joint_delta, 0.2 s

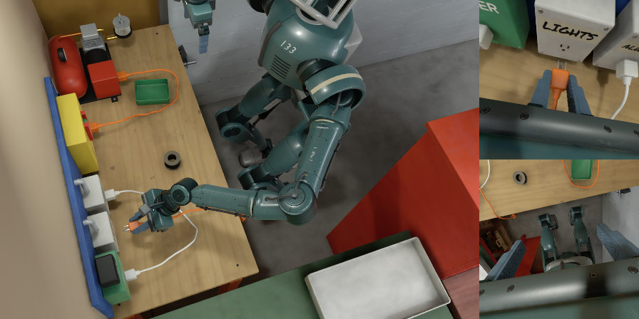R joints 140 19 -99 91 -43 98 -108, 351 -34 1180, 0 0 -100, 0 -100 0, 110. L joints 88 52 -110 90 -134 39 64, 634 304 832, 70 -1 -71, -2 -100 0, 24. Torso joints 328. Base. Camera 612 732 2099, -24 -38 -90, -93 35 10

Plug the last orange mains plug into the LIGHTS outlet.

L500500500499500500500477 B500500500
